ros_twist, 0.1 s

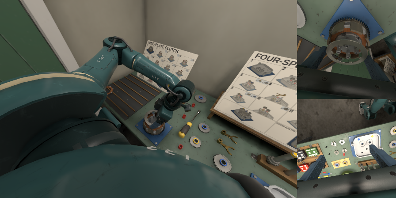R 191 -453 351, 0 0 -100, 0 100 0, 110. L 305 221 94, -22 37 -90, -87 -50 0, 96. Base. Head 44 46. Camera 87 55 503, 50 48 -72, 69 -72 0

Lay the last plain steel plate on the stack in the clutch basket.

right_twist: {linear: {x: 0.000, y: 0.000, z: 0.000}, angular: {x: 0.00, y: 0.00, z: 0.00}}
right_gripper: {position: 0.110}
left_twist: {linear: {x: -0.003, y: -0.003, z: -0.010}, angular: {x: 0.00, y: 0.00, z: 0.00}}
left_gripper: {position: 0.088}
cmd_vel: {linear: {x: 0.000, y: 0.000}, angular: {z: 0.00}}
head: {pan: 0.00, tilt: 0.00}
